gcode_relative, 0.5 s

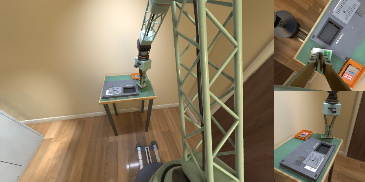R 757 50 95, 1 0 -100, 90 43 1, 5. Camera 63 198 628, 73 -10 -67, -14 -99 0

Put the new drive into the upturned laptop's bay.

G91 G1 X-2.7 Y23.4 Z-0.7 A0.3 B0.4 C-20.2 S0.0
